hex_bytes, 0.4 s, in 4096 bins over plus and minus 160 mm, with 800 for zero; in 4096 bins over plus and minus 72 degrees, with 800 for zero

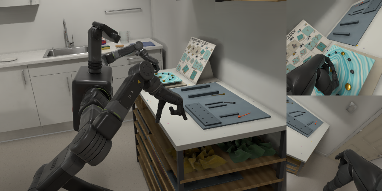R 77 459 940, 0 100 0, 100 0 9, 65, tips 15 -9 124, 15 99 126, 7 44 74, -10 40 66, -21 39 60. L 33 564 1912, 0 100 -1, -98 0 20, 1, tips 18 -35 105, 19 -57 107, 6 -45 62, -10 -43 56, -22 -42 51. Base. Camera 645, -3 36 93, 100 7 0

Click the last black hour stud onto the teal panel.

80080080080080080053980080080080080080080080080080080080080080080046A96D8D78017FD673FFF800800800800800800800800800800800800800800800800800800
